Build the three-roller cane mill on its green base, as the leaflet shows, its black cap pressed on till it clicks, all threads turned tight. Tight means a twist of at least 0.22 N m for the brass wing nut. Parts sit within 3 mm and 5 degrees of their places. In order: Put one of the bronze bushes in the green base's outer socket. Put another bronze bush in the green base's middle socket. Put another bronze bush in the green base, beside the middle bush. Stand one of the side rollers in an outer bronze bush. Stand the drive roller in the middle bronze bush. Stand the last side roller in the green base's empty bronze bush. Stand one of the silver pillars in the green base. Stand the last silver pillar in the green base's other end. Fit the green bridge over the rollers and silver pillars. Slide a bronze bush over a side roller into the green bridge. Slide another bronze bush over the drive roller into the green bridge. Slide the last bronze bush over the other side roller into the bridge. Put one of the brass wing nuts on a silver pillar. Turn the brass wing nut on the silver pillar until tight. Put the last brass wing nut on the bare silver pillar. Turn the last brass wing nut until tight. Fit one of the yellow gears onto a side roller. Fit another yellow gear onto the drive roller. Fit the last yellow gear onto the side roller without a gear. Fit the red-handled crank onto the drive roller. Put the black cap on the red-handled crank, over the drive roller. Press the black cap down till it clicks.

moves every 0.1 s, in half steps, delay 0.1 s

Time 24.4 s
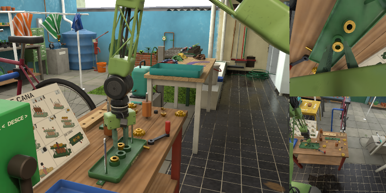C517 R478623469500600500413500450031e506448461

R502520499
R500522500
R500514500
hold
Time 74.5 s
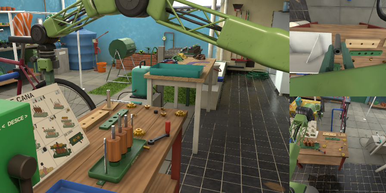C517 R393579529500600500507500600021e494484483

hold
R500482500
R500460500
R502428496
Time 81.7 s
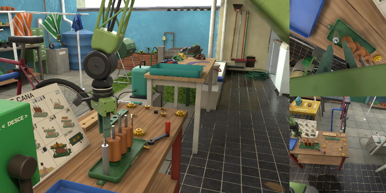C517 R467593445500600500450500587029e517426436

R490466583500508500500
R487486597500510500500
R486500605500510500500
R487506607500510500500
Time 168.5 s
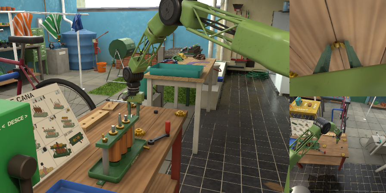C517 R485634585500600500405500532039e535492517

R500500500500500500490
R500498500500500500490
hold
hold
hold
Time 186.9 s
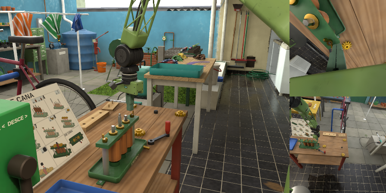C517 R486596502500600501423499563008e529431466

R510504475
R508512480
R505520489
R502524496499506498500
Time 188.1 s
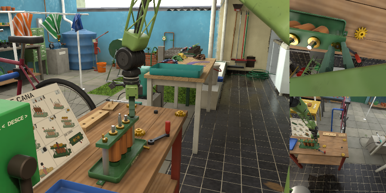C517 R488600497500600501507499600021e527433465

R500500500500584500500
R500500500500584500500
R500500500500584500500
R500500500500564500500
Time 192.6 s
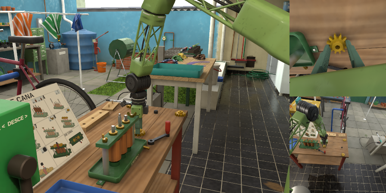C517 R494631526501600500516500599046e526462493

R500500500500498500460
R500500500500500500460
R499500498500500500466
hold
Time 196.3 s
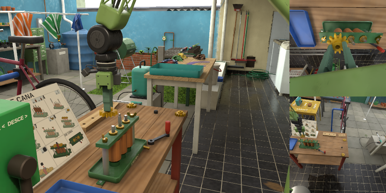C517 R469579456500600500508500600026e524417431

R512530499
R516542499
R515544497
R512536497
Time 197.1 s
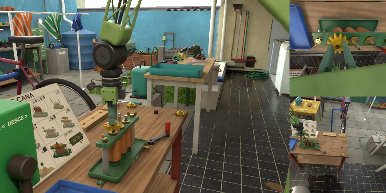C517 R473593456500600500508500600026e517425435

R500516500
R500508500
hold
hold
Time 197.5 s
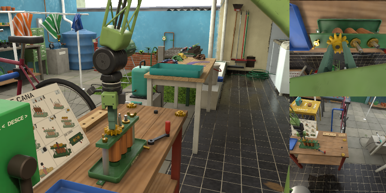C517 R473595456500600500508500600026e516426436

R500500500500500500510
hold
hold
hold
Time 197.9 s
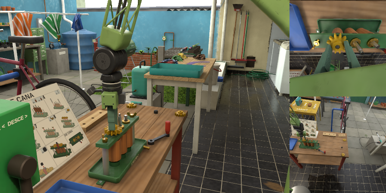C517 R473595456500600500508500600036e516426436

R500498500
R500484500
R500464500
R500438500
R500424500
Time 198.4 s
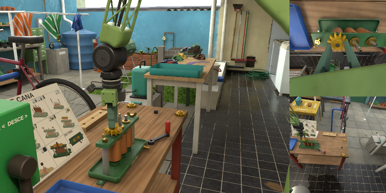C517 R473590456500600500508500600036e520421434

R500436500
R500460500
R500482500
hold
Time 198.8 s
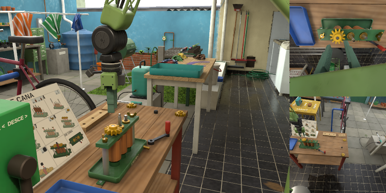C517 R473578456500600500508500600036e526415431

hold
hold
hold
hold
B502494493
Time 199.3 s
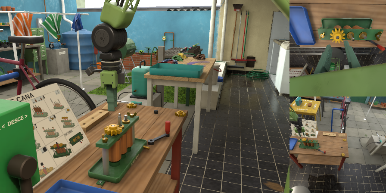C517 R473578456500600500508500600036e526415431

B506483479
B511470464
B516460452
B520452442
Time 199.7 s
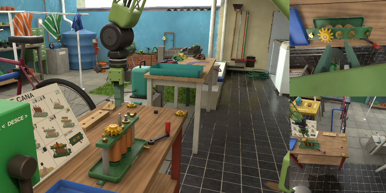C517 R483578477500600501515499599036e536415453

B525447435
B529445431
B532446431
B533451434
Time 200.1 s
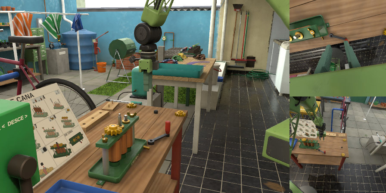C517 R513578532500600500534500594036e561415499

B532457441
B528466450
B522475462
B515485476
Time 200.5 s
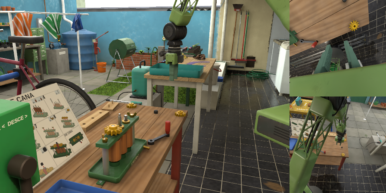C517 R544578575500600500550500587036e583415532

B507494490
hold
hold
hold
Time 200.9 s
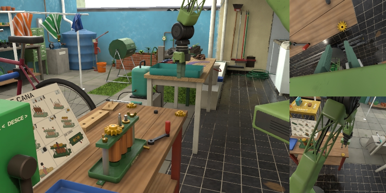C517 R549578581500600500552500585036e585415535

hold
hold
hold
hold
R501514502500500500510
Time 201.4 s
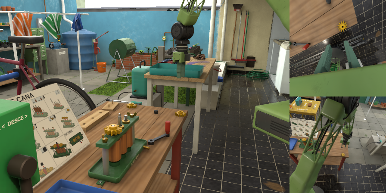C517 R549578581500600500552500585036e585415535

R502532506500498500500
R503560512
R507580517500496500500
R508592519500496500500
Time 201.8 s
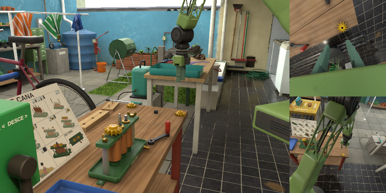C517 R550587583500600500551500586046e581423543

R508598519500496500500
R508600519500496500500
R508598519500496500500
R507588517501496502500
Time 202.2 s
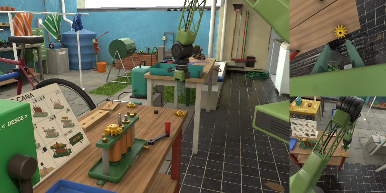C517 R551608587501600500548500588046e575439555

R507576514501496502500
R504554509
R502534503
R500514500
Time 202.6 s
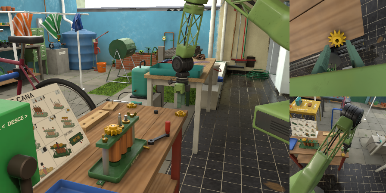C517 R552623590500600500546500589046e572450562

hold
hold
hold
R499514498
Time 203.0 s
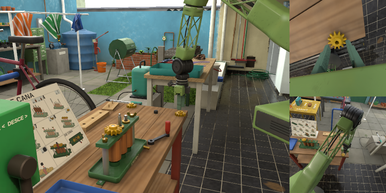C517 R553624590500600500546500589046e572450563

R498530497500498500500
R497536499
R500528500
R500516500
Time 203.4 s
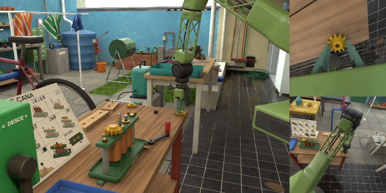C517 R552631589500600500546500589046e570456565

hold
hold
R500500500500500500460
R500500500500500500460
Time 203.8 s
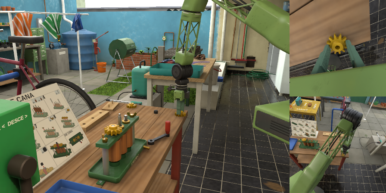C517 R552631589500600500546500589045e569456565

R500500500500500500460
R500500500500500500465
hold
hold
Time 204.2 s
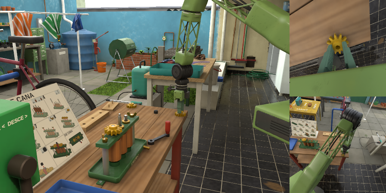C517 R552631589500600500546500589026e570456565

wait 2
R500486500
R500468500
R500440500
R500418500
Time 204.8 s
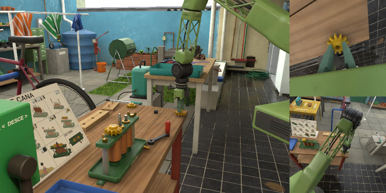C517 R552627589500600500546500589026e572450563

R499402498
R499398498
R500398500
R500400500
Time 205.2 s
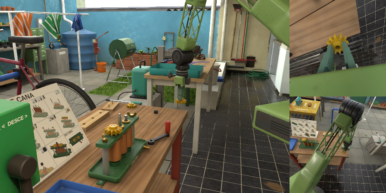C517 R552606589500600500546500589026e579433552

R500410500
R498422501
R498444501
R500466500
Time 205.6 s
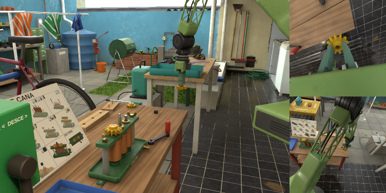C517 R552587589500600500546500589026e585422544

R500486500
hold
hold
hold
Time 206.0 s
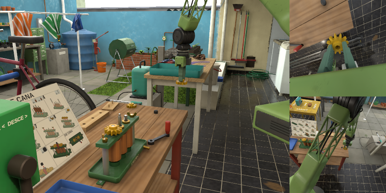C517 R552585589500600500546500589026e585421543

hold
B499501501
B494505509
B486513523
R498496497502500499500 B476524539
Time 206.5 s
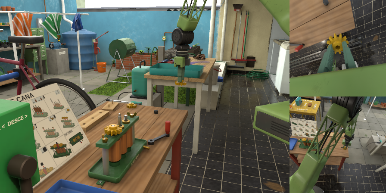C517 R546585583500600500543501590026e581421537

B467533553
B462540563
B462544568
R500500500 B464546568
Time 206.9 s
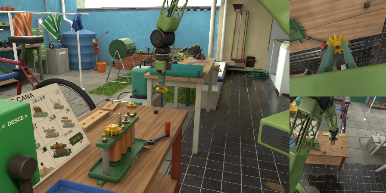C517 R513585538500600501526499597026e555421500

B469545564
B475541556
B482533544
B489522529
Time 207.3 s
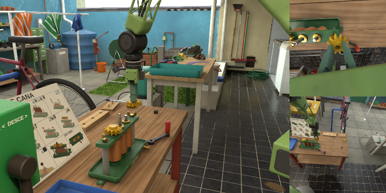C517 R485585492501600501509499600026e533421461

B496509513
hold
hold
hold
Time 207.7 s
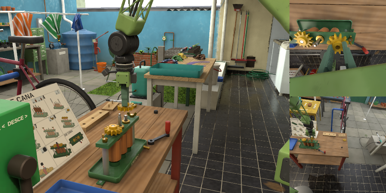C517 R482585486500600500507500600026e531421457

hold
hold
hold
R497490495500502500500
R494482487500506500500
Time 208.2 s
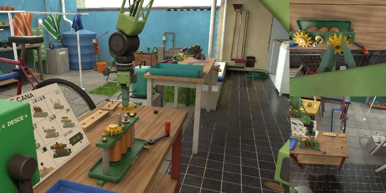C517 R482585486500600500507500600026e531420456

R487472473500514500500
R480466458500520500500
R475458447500524500500
R475458447500526500500
